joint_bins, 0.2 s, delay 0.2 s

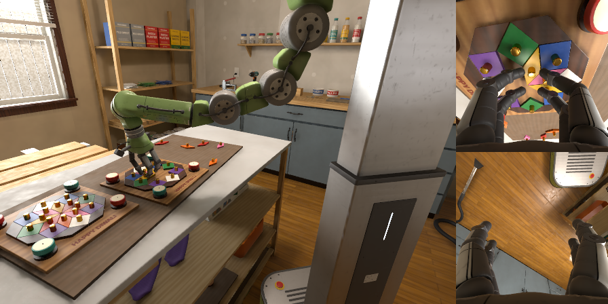R joints 44 -38 82 74 105 165 -29, 315 -424 148, 0 0 -100, 0 100 0, 126, tips 18 -74 147, 18 74 147, -18 74 147, -18 -74 147. L joints 79 21 35 41 143 130 -80, 215 679 47, 15 -15 -98, 71 70 0, 22, tips 19 19 146, 18 -19 146, -18 -18 147, -18 18 146. Torso joints 768. Base. Camera -613 558 442, 91 -19 -37, -20 -98 2

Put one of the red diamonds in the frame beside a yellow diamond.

128 128 128 128 128 128 128 255 128 128 128 128 128 128 128 128 128 128 128 128 126 123 138 130 121 139 123 43 128 128 128 128 128 128 128 128 128 128 128 128 128 128 128 128
